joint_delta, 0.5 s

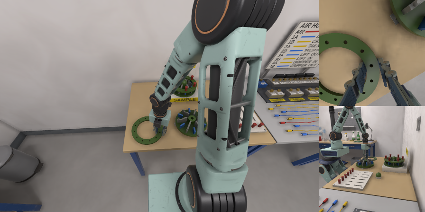R joints 1 26 22 136 -25 22 63, 345 105 823, 0 0 -100, -36 -93 0, 31. Torso joints 330. Base. Camera -3 130 1463, 65 -4 -76, -6 -100 0

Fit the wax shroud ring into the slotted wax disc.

R569419568496582581426484 B500500500
